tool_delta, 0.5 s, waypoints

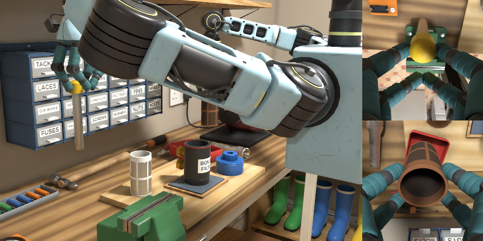R 97 222 1272, 0 100 0, -57 0 -82, 38, tips 19 -27 130, 19 27 131, -19 28 131, -19 -28 131. L -193 125 783, 0 100 0, 54 -1 84, 22, tips 19 19 131, 19 -19 131, -19 -6 127, -19 6 127. Base. Camera 474, 0 24 97, 100 -1 0

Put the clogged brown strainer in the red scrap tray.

R445501558500500500486t500513496i502478493m502477493r502522493 L500500500501500500486t500487495i501520492m500506497r500494497 B500500500
